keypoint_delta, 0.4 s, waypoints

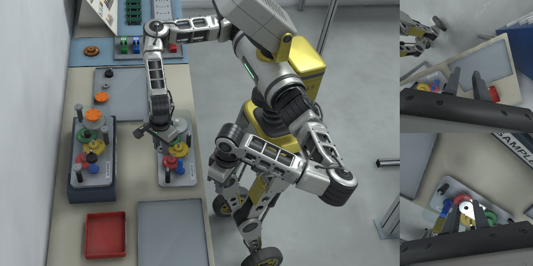R -69 1287 1035, 0 100 1, -77 0 63, 26. L 120 1139 786, 0 100 -1, -54 -1 -84, 26. Base. Camera 2261, 4 76 65, 100 -5 0

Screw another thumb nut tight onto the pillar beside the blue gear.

R525504444482500517519500478 L500500500500500499500500499 B500500500
